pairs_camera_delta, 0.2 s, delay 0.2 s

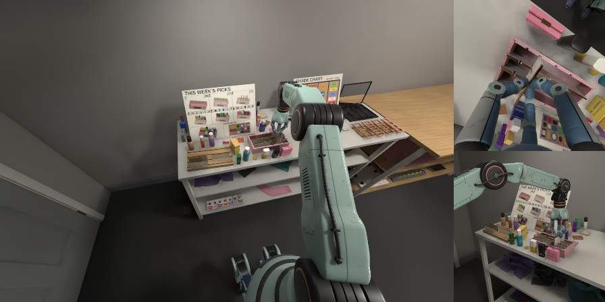R 291 -106 871, 6 68 73, -98 20 -10, 1, tips 0 -10 146, 6 4 146, -6 4 146. Base. Camera 693, 0 -64 -77

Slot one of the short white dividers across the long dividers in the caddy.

position x=+1 y=+13 z=+11 rotation rx=+3.1 ry=-0.7 rz=+0.5 grip=-1 thumb thumb_x=+0 thumb_y=+9 thumb_z=-5 index index_x=-10 index_y=-7 index_z=-6 middle middle_x=+9 middle_y=-6 middle_z=-6
